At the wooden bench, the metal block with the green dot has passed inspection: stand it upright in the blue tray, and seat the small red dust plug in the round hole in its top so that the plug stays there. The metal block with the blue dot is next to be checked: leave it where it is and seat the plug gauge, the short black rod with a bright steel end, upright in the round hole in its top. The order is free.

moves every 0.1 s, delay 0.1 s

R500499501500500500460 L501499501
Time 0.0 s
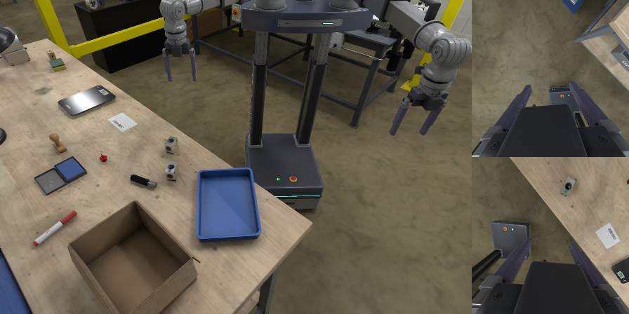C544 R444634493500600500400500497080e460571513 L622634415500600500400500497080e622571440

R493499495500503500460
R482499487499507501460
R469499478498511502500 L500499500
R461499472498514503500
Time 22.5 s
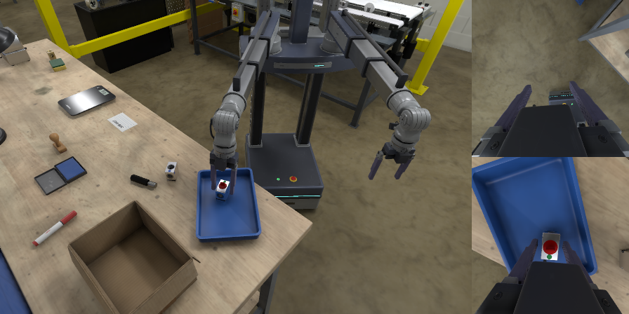C544 R484682399494598481405500531053e494620435 L622683415500600500400500497080e622620440

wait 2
R500497501 L500497501
R500490501e501492500 L500490501e500492500
R500481501e501483501 L500481501e500483500
R500473501e501477501 L500473501e500477500
R501471501e501476501 L500471501e500476500
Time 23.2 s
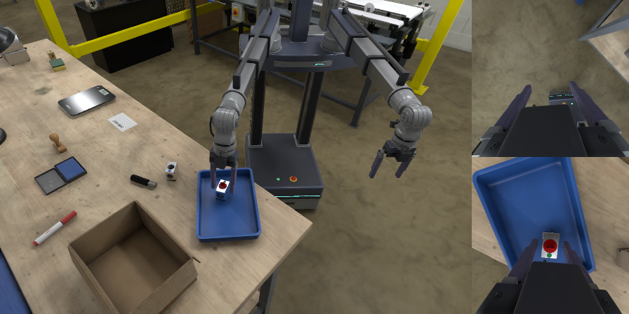C544 R484679399494598481405500531053e494617435 L622680415500600500400500497080e622617440

R501473501e501476500 L501473501e500476500
R500479501e500481499 L501479501e500481500
hold
hold
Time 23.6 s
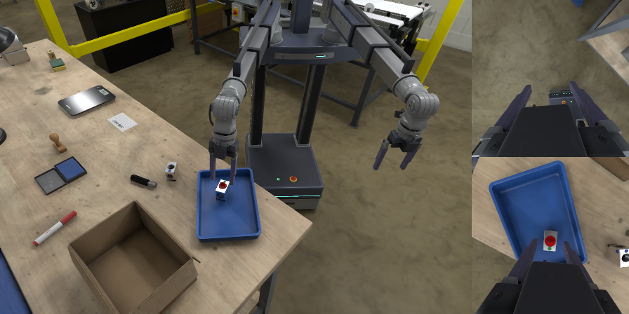C544 R484669399494598481405500530053e494608435 L622670415500600500400500497080e622608440

hold
hold
hold
R492498502500495500486
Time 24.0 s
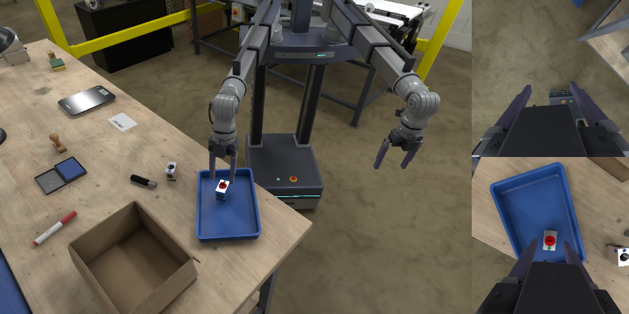C544 R484669399494598481405500531053e493607435 L622670415500600500400500497080e622607440

R484498504500490500500
R475498506500485501500
R470498507500482501500
R468498507500481501500
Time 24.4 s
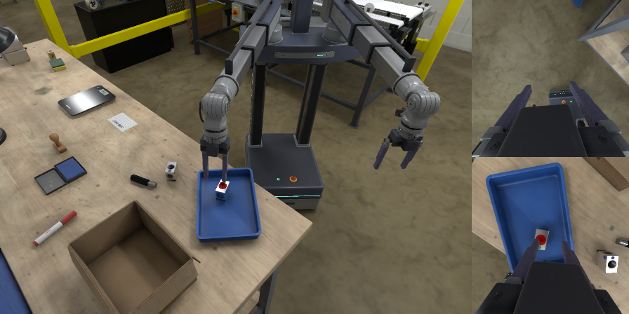C544 R475669401497598481401499512039e484607437 L622670415500600500400500497080e622607440

R468498507500480500500
R469498507500480501500
R468498507499481501500
R468498507499481501500
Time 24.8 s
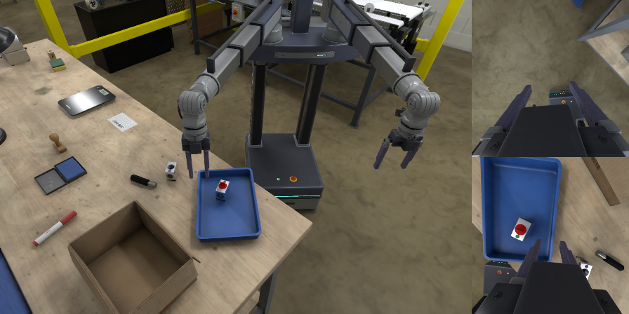C544 R464669403501598480401499488039e474607439 L622670415500600500400500497080e622607440

R468498507499481501500
R468498507499480501500
R467498508498480501500
R469497508498480501500
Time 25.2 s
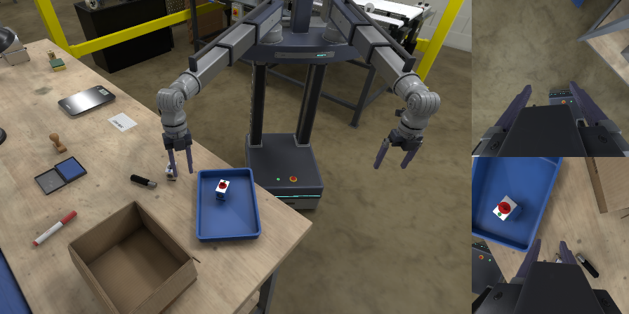C544 R451669406506598480408497462039e460607441 L622670415500600500400500497080e622607440

R469497507498481501500
R468497507498481501500
R468497507497481501500
R468497507497481501500
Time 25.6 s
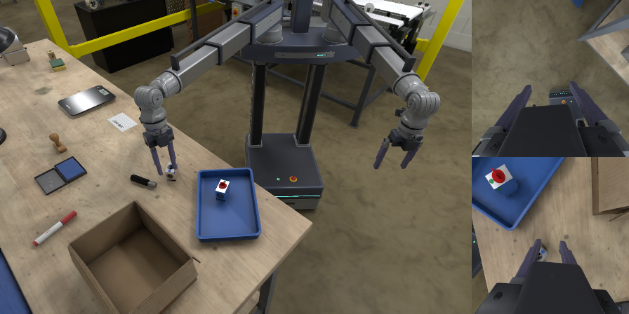C544 R438668409510597479421495439039e446607443 L622670415500600500400500497080e622607440

R468497507497481501500
R468497507497480501500
R468497508497481501500
R470497507497481501500
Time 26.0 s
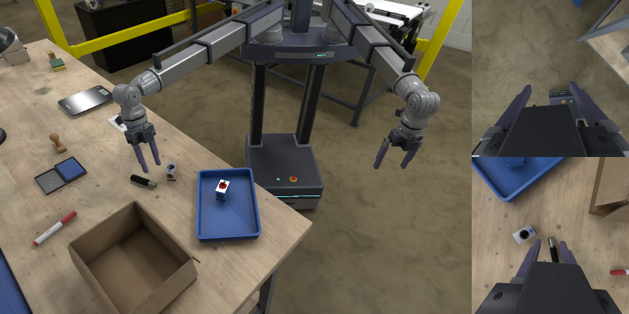C544 R423668412516596478443491418039e428607446 L622670415500600500400500497080e622607440

R472497507496483501500
R477497505497486501500
R483497505498490501500
R492498502499494501500
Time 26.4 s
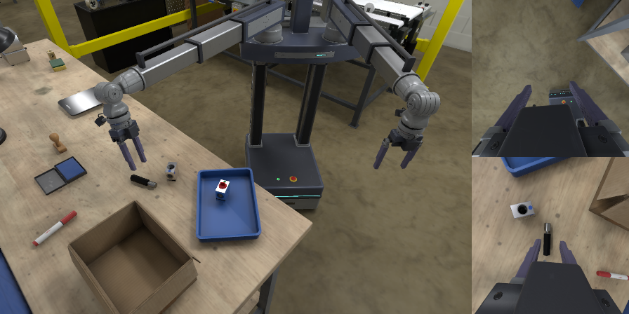C544 R414668413519596478459487410039e419607448 L622670415500600500400500497080e622607440

hold
R500498501
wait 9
R501500501 L500501501
R501506501e500508501 L500507501e500508500
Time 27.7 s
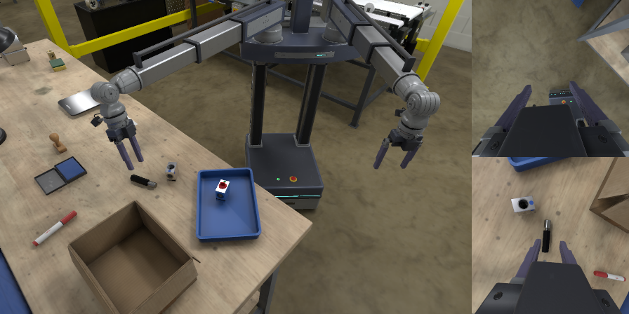C544 R413668414519596478462486408039e417607448 L622670415500600500400500497080e622607440

R501515501e500516500 L501515501e500516500
R501523500e501522499 L501523500e500522500
R501528500e502524498 L501529500e500524500
R501529501e502524498 L501530500e500524500
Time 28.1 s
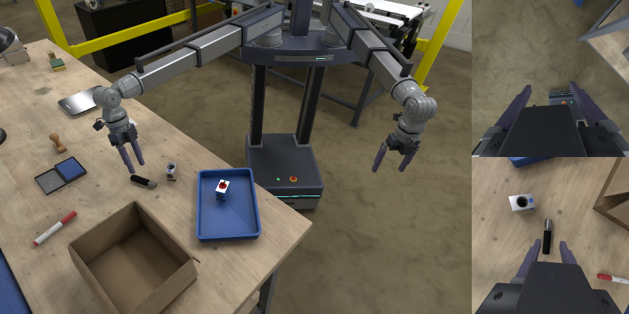C544 R413673414519596478462486408039e417613448 L622675415500600500400500497080e622613440

R501527501e501524500 L501529501e500524500
R501526501e500524501 L501528501e500524500
R500523501e498524502 L500524501e500524501
R500515501e498517503 L500516501e500517500
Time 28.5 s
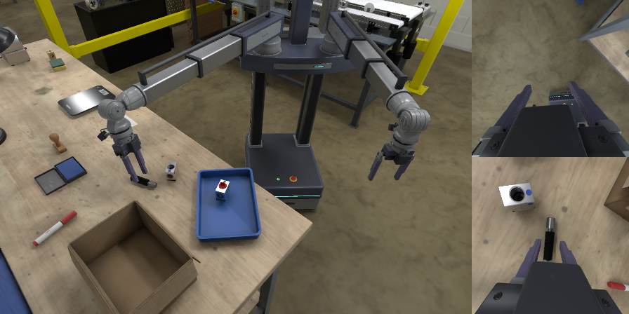C544 R413683414518596479462487408039e417623447 L622686415500600500400500497080e622623440

hold
hold
hold
hold
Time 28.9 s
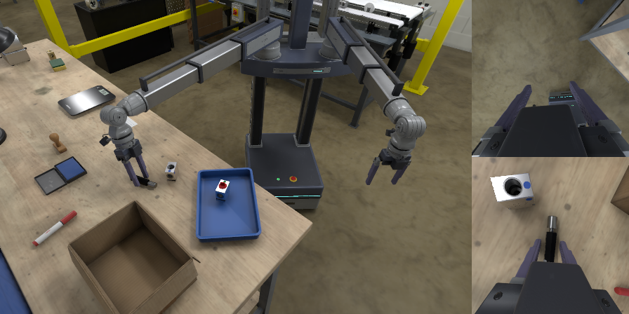C544 R413687414519596478462486408039e417627448 L622690415500600500400500497080e622627440

hold
R501498501500500500461
hold
hold
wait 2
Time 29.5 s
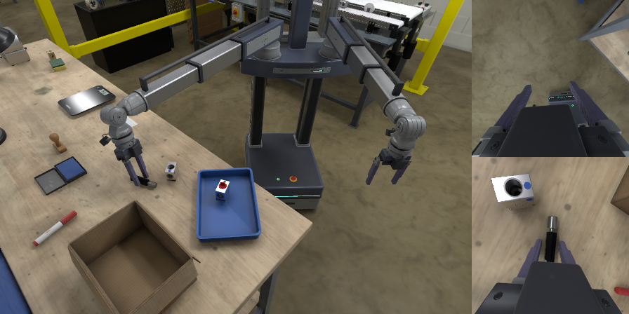C544 R413687414519596478462486408031e417627448 L622690415500600500400500497080e622627440

hold
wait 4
R500496501 L501497501
R500489501e500491501 L501490501e500491500
R501480501e500483501 L501481501e500483500
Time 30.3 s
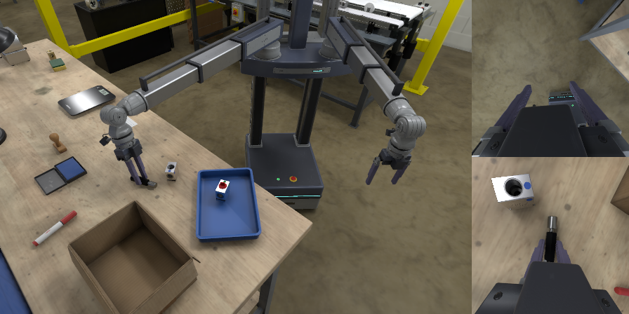C544 R413687414519596478462486408023e417627448 L622690415500600500400500497080e622627440

R501472501e500477501 L501473501e500477500
R501471501e500476501 L501472501e500476500
R500475500e500477500 L501476501e500477500
R501483500e500485500 L501484501e500485500
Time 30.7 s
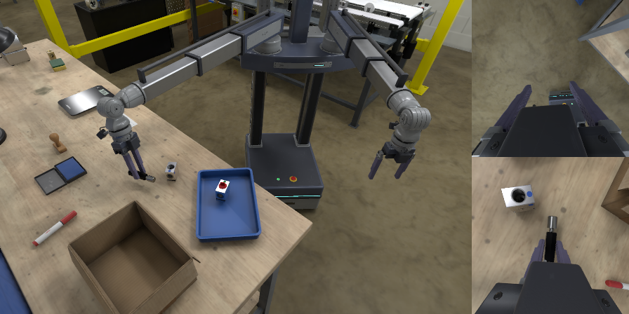C544 R413679414519596478462486408023e417619448 L622682415500600500400500497080e622619440

hold
R501498501
L500500500
hold
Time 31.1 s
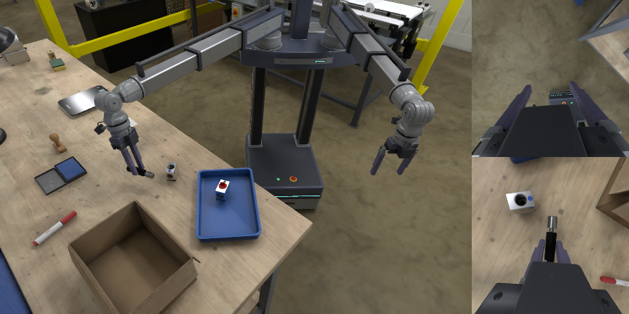C544 R413675414519596478462486408023e417615448 L622678415500600500400500497080e622615441

hold
R502499502498499505500
R504500503497499510500
R506499505495498515500
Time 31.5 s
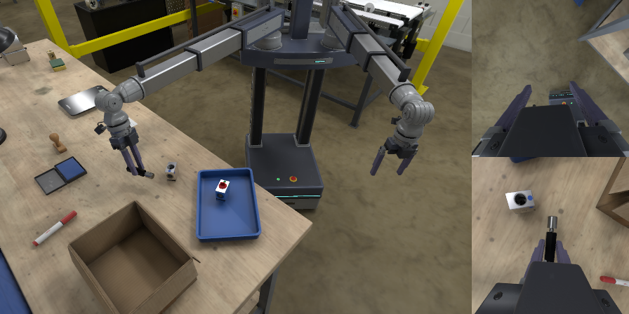C544 R413675414517596477463485408023e418615448 L622678415500600500400500497080e622615440

R507497505494497518500
R508495506494496519500
R508492506495497520500 L501499501
R508490506494497520500
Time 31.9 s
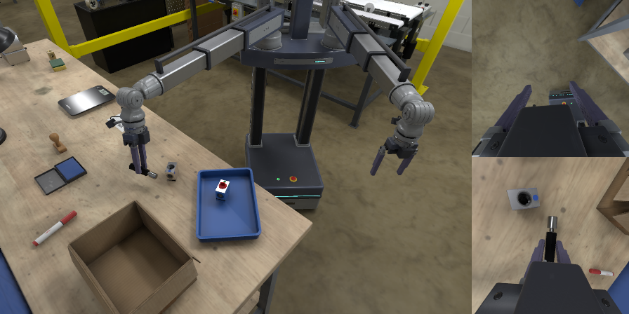C544 R415675415496596471471471409023e432615454 L622678415500600500400500497080e622615440

R509487505494497520500
R509484506494497519500
R510481506494497519500
R510479507494497519500
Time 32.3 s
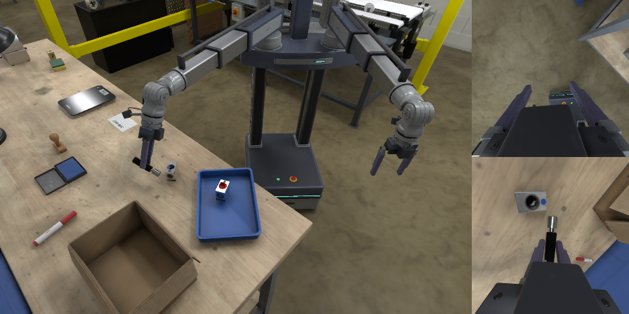C544 R419671417472589464485458410023e449615462 L622678415500600500400500497080e622615440

R511476506495497520500
R511474507495497520500
R512472507494497519500
R512469507494496519500
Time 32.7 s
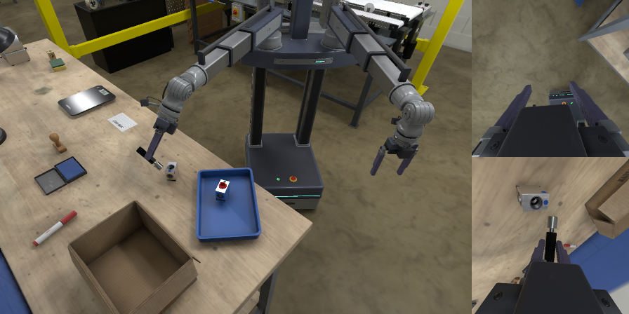C544 R422663419452576456501450413023e465615469 L622678415500600500400500497080e622615440

R513467507494496520500
R513465507494497520500
R513464507494497519500
R513463507494497519500
